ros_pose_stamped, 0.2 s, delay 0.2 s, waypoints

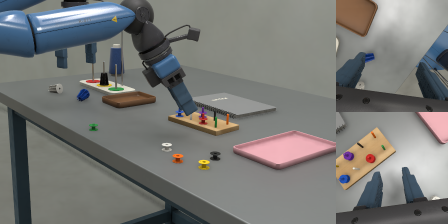R 638 -262 70, 49 -14 -86, -28 -96 -1, 37. L 514 78 126, 1 0 -100, -90 -43 0, 94. Camera 87 -1111 323, 49 83 -26, 86 -51 2
right_pose: {position: {x: 0.6384, y: -0.2624, z: 0.0700}, orientation: {x: 0.954, y: -0.140, z: 0.263, w: 0.036}}
right_gripper: {position: 0.0375}
left_pose: {position: {x: 0.5138, y: 0.0780, z: 0.1256}, orientation: {x: -0.845, y: 0.534, z: -0.003, w: 0.001}}
left_gripper: {position: 0.0940}

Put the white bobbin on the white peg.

right_pose: {position: {x: 0.5725, y: -0.3135, z: 0.0570}, orientation: {x: 0.947, y: -0.189, z: 0.253, w: 0.050}}
left_pose: {position: {x: 0.5137, y: 0.0782, z: 0.1266}, orientation: {x: -0.845, y: 0.534, z: -0.003, w: 0.001}}
